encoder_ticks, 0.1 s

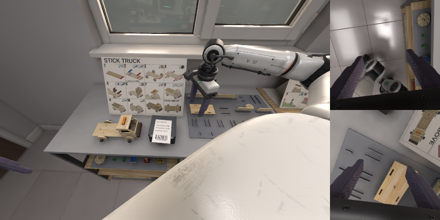R joints 74 81 -72 120 -91 93 -35, 361 -374 98, -1 1 -100, 95 -30 -1, 86. L joints 103 65 -95 120 -82 93 -70, 380 280 147, -1 1 -100, 82 -57 -1, 86. Torso joints 267. Base. Head -33 49. Camera 135 -43 498, 55 -36 -75, -55 -84 0
2884,2974,1228,3408,1018,3101,1651,86,3222,2786,961,3416,1119,3111,1255,86,267,0,0,2048,1671,2602

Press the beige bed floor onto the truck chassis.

2851,3035,1222,3343,1005,3058,1647,86,3222,2785,961,3417,1119,3111,1255,86,267,0,0,2048,1671,2602
